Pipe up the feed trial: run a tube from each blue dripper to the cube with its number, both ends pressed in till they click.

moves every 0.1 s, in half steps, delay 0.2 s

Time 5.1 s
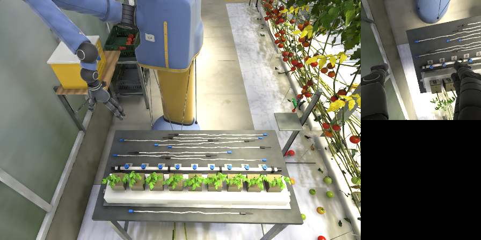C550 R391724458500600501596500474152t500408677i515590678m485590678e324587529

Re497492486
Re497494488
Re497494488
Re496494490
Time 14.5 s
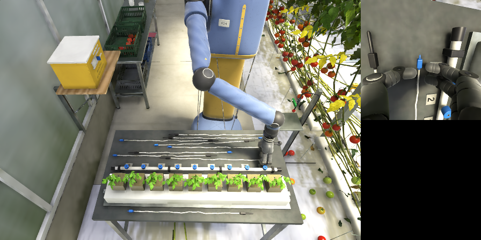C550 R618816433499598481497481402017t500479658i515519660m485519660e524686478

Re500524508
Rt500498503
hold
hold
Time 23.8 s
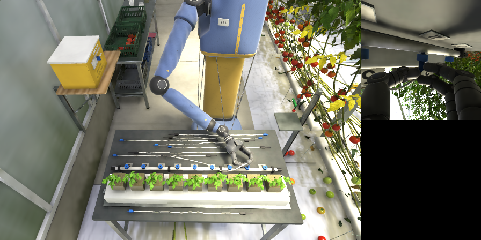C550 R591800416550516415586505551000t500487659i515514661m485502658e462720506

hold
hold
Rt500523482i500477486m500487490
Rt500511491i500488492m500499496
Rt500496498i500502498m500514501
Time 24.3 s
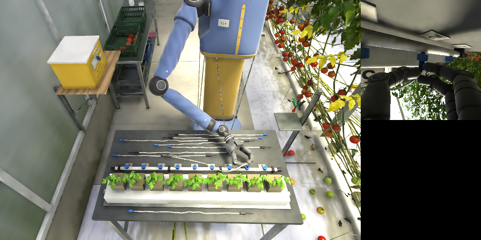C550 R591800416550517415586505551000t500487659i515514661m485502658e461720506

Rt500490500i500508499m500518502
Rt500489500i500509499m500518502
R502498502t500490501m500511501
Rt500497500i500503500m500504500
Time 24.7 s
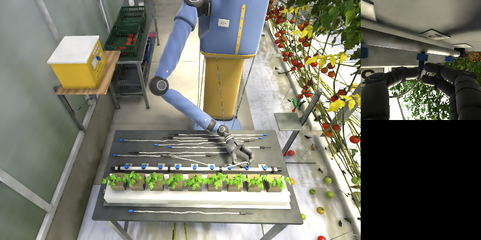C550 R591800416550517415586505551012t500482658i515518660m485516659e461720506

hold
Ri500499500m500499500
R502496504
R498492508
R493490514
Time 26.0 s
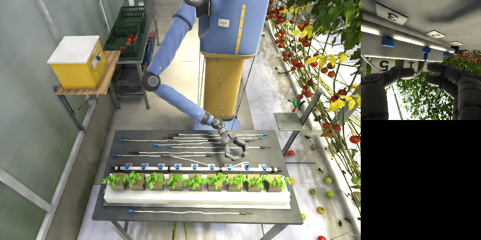C550 R580794427549522416585508552031t500472658i515525660m485526660e449714509

R427480528516492531500t500488514i500508510m500509510e423406514
R425482524518492531500t500494507i500503503m500503503e429396511
R423486522520492531500e437396511
R421486518520490531500e443402517
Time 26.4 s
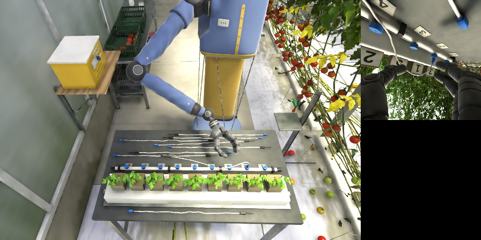C550 R563790434546541421580520557071t500452676i515545677m485546677e431699515

R421488516521488529500e442426533
R419488516523488529500e452430530
R419490516523488529500e467420514
R419490512523488529500e478412503
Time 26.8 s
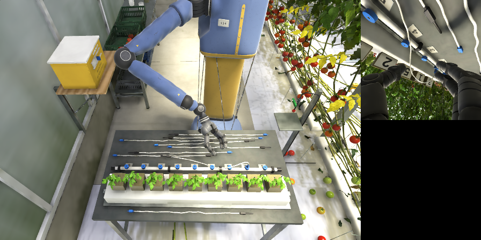C550 R545789438540561431570528566072t500452677i515547678m485547678e417680520

R419492510523486529500e488420499
R421492510523486527500e492424498
R417490512525486527500e496426496
R417490512525484527500e494450504
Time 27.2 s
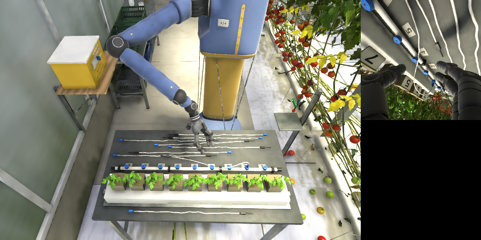C550 R527788441532577445556531577072t500452677i515547678m485547678e411663523

R419494512525484525500e492472508
R421496512525484525500
R419496510525482525500
R421494510525482523500
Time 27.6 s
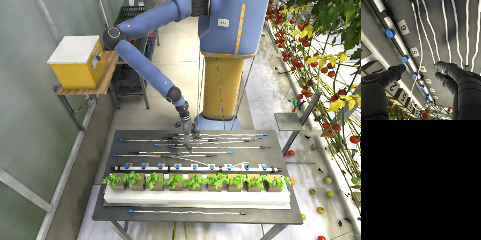C550 R508787445523590463540526588072t500452677i515547678m485547678e409652525

R421498512527484521500
R421502512527482521500e513500485
R421508510525482521500
R421520512523484517500
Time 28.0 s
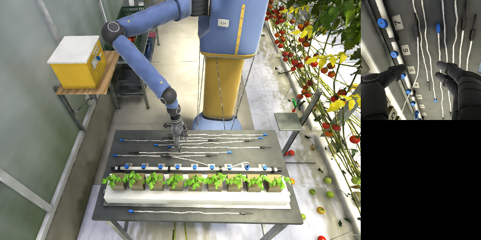C550 R490787447511598482524515596072t500452677i515547678m485547678e410644523

R435532509519488513500e513528483
R458544506511492511500
R478548507506496506500
R492540502
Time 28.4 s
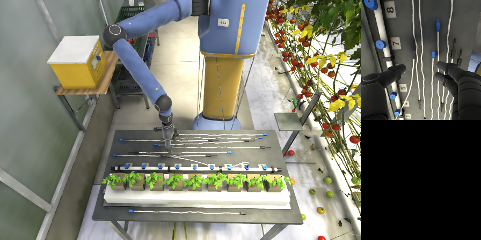C550 R474794450502600498512501599072t500452677i515547678m485547678e412647521

R500528502
R502510502
hold
hold
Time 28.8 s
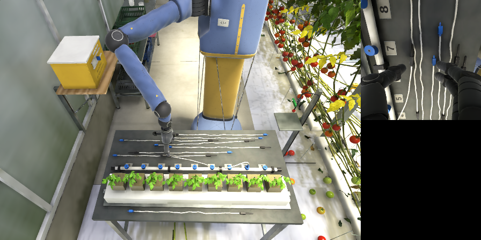C550 R472802450501600500511500599072t500452677i515547678m485547678e414653519

hold
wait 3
R508510496506502500500
R514522493512502499500
R512528493510500498500
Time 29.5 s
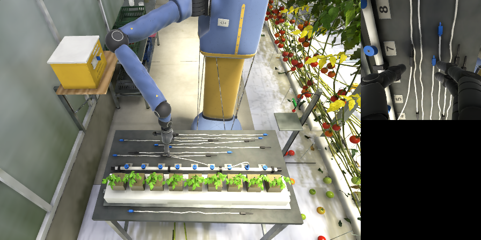C550 R472802450500600500511500599072t500452677i515547678m485547678e414653519

R504528494504500500500
R502524500
R502518502500500500500
R502514502
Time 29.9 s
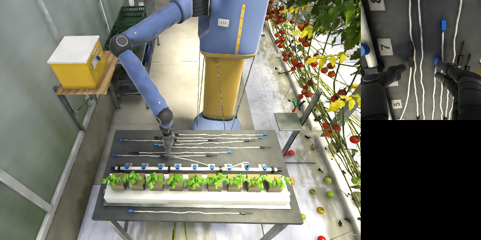C550 R474808449501600507511493599072t500452677i515547678m485547678e419657514

R502512502
R502506508
R501504514
R501504520i500501501
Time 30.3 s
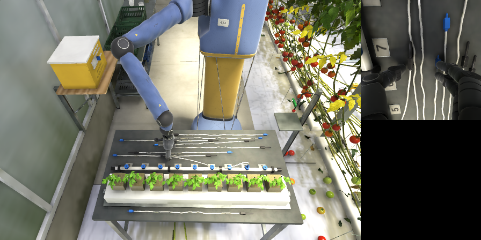C550 R474812449501600507511493599072t500452677i515547677m485547678e421660513

R501504524i500503502
R503504524i500504502
R503500520i500503501
R504482510i500501500
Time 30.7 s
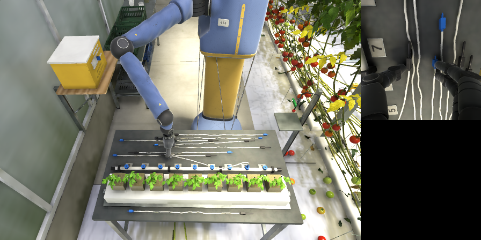C550 R474812452501600508511492599072t500452677i515545677m485547678e419660514

R504472500t500504494i500496494m500495494
R502474490498500502500t500509489i500488483m500488482
R503480482496500502500t500511483i500488482m500488483
R505482480494500500500t500511487i500489488m500490489
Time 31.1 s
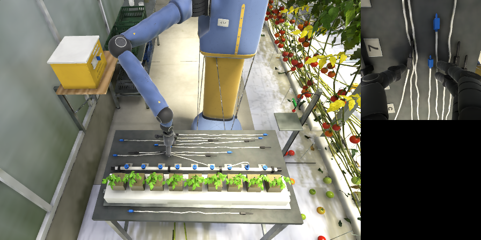C550 R474810454501600507511493599071t500453676i515546677m485545677e417659516

R505482480494500500500t500508492i500490496m500490497
R503482480494500502500i500489499m500490499
R505484482494500502500t500503499i500488499m500488499
R504490490t500504500i500495499m500494499
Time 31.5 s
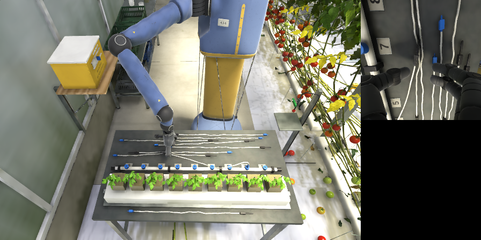C550 R475807450501600503511497599042t500467659i515531661m485531661e417657516

Rt500506500i500495500m500495500
Rt500506500
hold
Rt500504500
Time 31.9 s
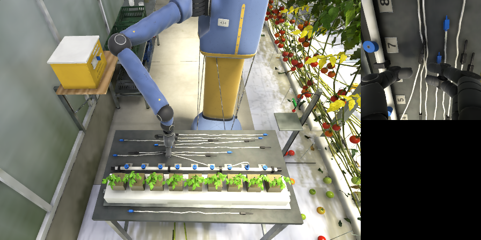C550 R475805447500600500511500599027t500472658i515522660m485521660e417656516

Rt500504500
Rt500501500i500499500m500499500
Rt500504498i500496498m500496498
Rt500501499i500499499m500499499
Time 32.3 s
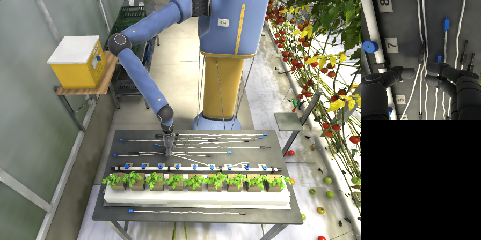C550 R475805447500600500511500599020t500477659i515519660m485519660e417656516

Rt500502500i500501500m500501500
R502500500500502500500i500502501
R500516500500508500500
R500532500498514500500
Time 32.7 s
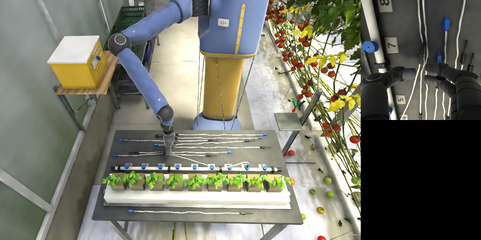C550 R475805447500600500511500599016t500479658i515518659m485518659e417656516

R500534500498514500500
R500530502500512500500e508522494
R500524502500508502500
R502518502
